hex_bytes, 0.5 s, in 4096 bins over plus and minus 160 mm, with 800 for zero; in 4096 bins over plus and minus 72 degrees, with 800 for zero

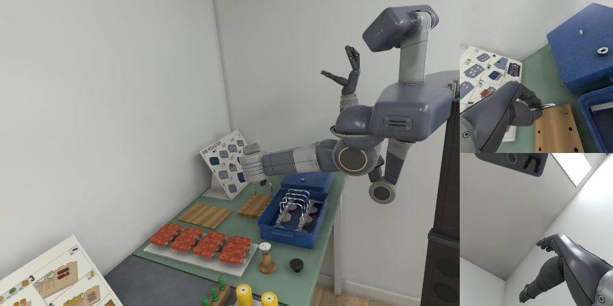R 400 64 1094, -54 -74 40, 66 -67 -34, 96, tips 15 -12 123, 21 106 124, 4 106 125, -13 107 122, -28 104 102. L 82 597 1212, 0 100 0, -21 0 -98, 0, tips 15 -44 124, 24 -53 125, 7 -52 125, -10 -40 60, -21 -40 55. Base. Camera 694, -4 33 94, 99 13 0

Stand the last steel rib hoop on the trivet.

800800800800800800000800800800800800800800800800800800800800800800801804599800800800FFF8008008008008008008008008008027EE7E07FC7EB7DE800800800
